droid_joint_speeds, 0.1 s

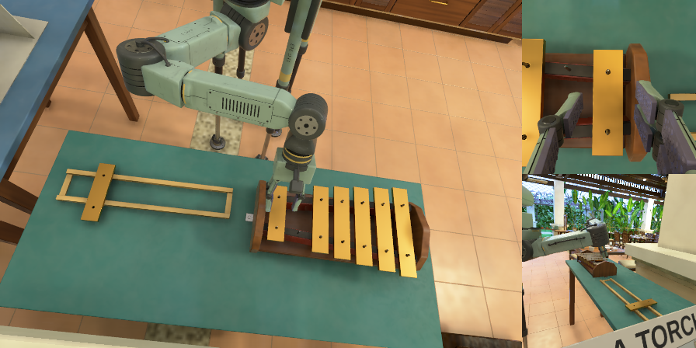R joints 19 104 -76 113 -95 92 78, 649 307 927, 38 13 -92, 31 -95 0, 54. Torso joints 585. Base. Camera 906 266 1592, -41 -5 -91, -39 91 13

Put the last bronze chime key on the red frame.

[0.63, -0.17, 0.17, 0.25, 0.01, 0.00, -0.38, 0.55, 0.004, 0.000, 0.000, 0.00]
